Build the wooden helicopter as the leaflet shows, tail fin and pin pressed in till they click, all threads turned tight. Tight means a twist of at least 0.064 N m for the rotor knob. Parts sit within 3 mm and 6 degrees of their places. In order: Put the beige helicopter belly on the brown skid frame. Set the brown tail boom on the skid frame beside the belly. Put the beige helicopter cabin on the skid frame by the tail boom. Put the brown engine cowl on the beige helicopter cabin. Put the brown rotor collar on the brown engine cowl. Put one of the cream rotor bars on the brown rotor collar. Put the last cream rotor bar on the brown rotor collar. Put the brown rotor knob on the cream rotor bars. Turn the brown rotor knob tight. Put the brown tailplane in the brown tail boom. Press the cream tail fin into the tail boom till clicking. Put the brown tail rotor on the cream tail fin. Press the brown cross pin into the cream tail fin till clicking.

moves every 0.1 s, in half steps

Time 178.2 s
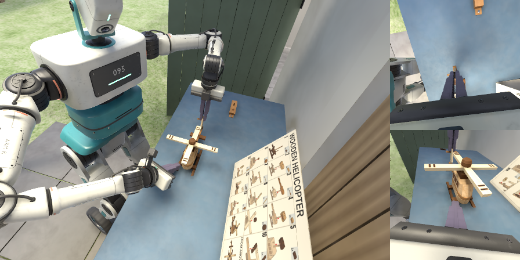C544 R502679380549557566580499440000e407617301 L527658431500600499596499472005e532598506

L501504497499500503500
L501504497
L500504500500500500500
L501502502
hold
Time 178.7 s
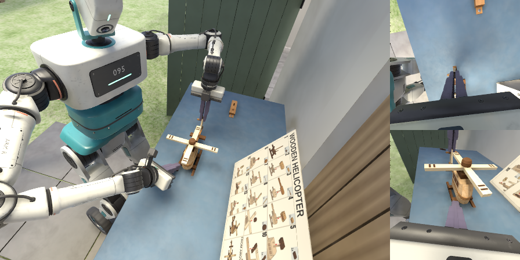C544 R502679380549557566580499440000e407617301 L527659431500600499596500472005e532598507

hold
L502502499
hold
L499502498
L499502498
L502508499
L502512499
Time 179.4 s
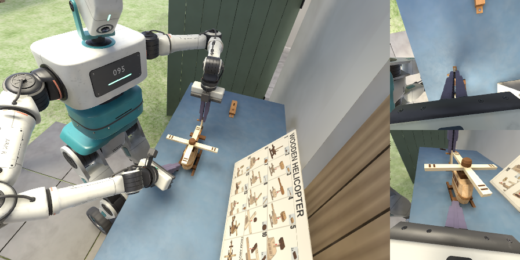C544 R502679380549557566580499440000e407617301 L527660431500600499596500472005e532598507

hold
hold
hold
L501506502498500501500
L501510502496500501500
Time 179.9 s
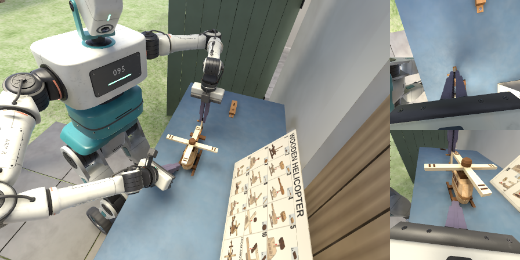C544 R502679380549557566580499440000e407617301 L527661431500600498596500472005e532599507

L501512502496500501500
L503512501496500501500
L502514499
L500518500498500501500
L500520500
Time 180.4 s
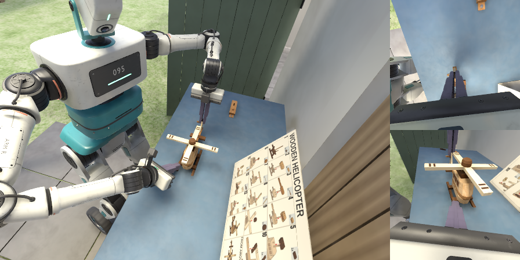C544 R502679380549557566580499440000e407617301 L527663432499600495596499472005e530600510

L500522500499500503500
hold
R497518499 L500520500499500503500
hold
hold
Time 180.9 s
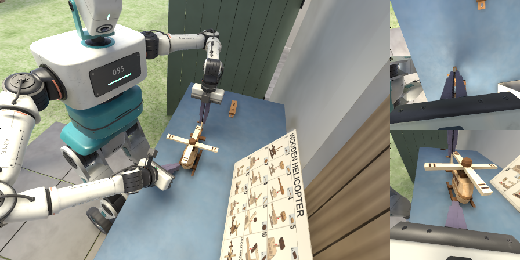C544 R502679380550557566580499440000e407617301 L527663432499600494596499472005e530600511

L500512500503500501500
L499504498504500500500e506492493
L499498498504500500500
L499492498504500500500
L499488498504500500500
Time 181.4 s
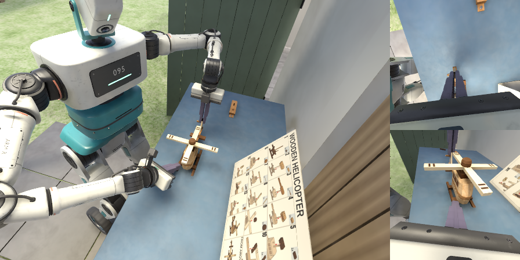C544 R502679380549557566580499440000e407617301 L527662431499600498596500472005e531599508

L501486497504500499500
hold
L502496499
hold
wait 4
L502502499
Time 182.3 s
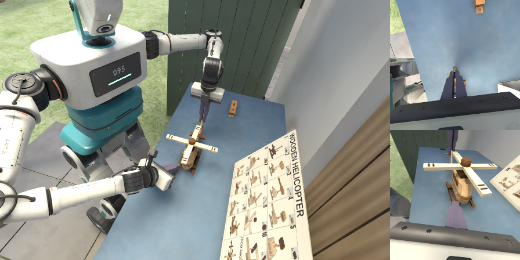C544 R502679380549557566580499440000e407617301 L527660431500600500596500472005e532598506

R496516500 L500506500499500503510
R492506496 L500506500499500503509
R491494493 L500504500498500501500
R492484495
R496478495
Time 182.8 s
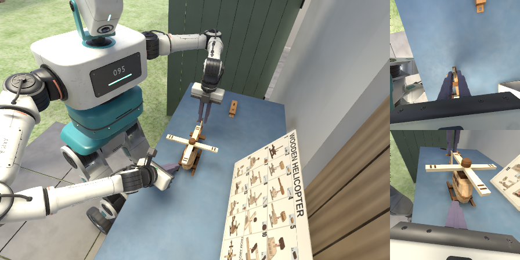C544 R501678379548558565580500441000e406615300 L527661431499600499596500472015e532598507

R498488494
R499496498 L500496500
L500478500
L506458504502502499500
L531456527506504498500
